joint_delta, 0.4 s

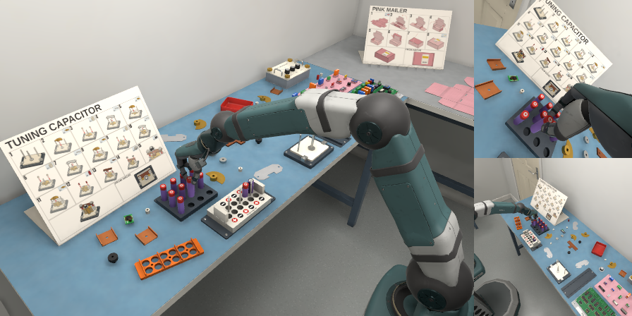R joints 5 28 91 23 0, 693 -39 120, 0 0 -100, 100 -9 0, 5, tips 15 32 125, 16 61 126, 7 43 70. Torso joints 564. Base. Camera 183 582 797, 40 -69 -60, -85 -52 3

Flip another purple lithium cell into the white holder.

R551434557508568495t501505499i501494499m500500498
